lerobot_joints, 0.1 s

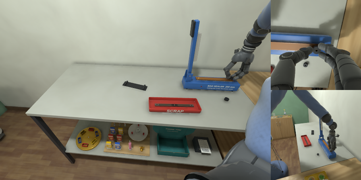R joints -29 142 -48 92 0 41 -118, 500 -928 102, 1 -1 -100, -50 -86 0, 16, tips 0 -20 177, 15 16 178, -15 19 178. Torso joints 565. Camera 131 -44 590, 69 -32 -65, -42 -91 0
{"j1.pos": -28.7, "j2.pos": 142.2, "j3.pos": -48.1, "j4.pos": 91.8, "j5.pos": -0.1, "j6.pos": 41.1, "j7.pos": -118.0, "grip.pos": 10, "thumb_x.pos": 0.0, "thumb_y.pos": -20.4, "thumb_z.pos": 176.7, "index_x.pos": 15.2, "index_y.pos": 16.0, "index_z.pos": 178.4, "middle_x.pos": -15.2, "middle_y.pos": 19.4, "middle_z.pos": 178.3, "t1.pos": 565.4}

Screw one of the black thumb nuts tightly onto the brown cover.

{"j1.pos": -27.7, "j2.pos": 141.3, "j3.pos": -46.9, "j4.pos": 91.6, "j5.pos": -3.1, "j6.pos": 41.2, "j7.pos": -111.1, "grip.pos": 0, "thumb_x.pos": 0.0, "thumb_y.pos": -15.5, "thumb_z.pos": 174.7, "index_x.pos": 15.2, "index_y.pos": 13.0, "index_z.pos": 176.9, "middle_x.pos": -15.2, "middle_y.pos": 15.8, "middle_z.pos": 176.7, "t1.pos": 565.3}
